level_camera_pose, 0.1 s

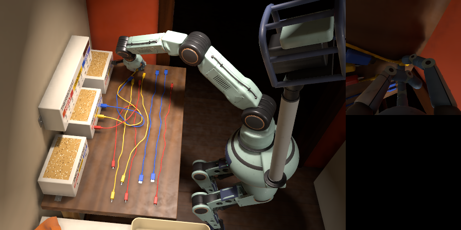R -101 1117 1308, 17 87 46, 31 -49 81, 17, tips 0 28 102, 10 -1 141, -12 1 143. Base. Camera 1129, 5 74 67, 100 -7 0
R475779577517587546531451581017t500500500i500500500m500500500 B500500500

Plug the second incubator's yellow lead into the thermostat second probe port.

R475779577517587546531451581019i477500486m523497486
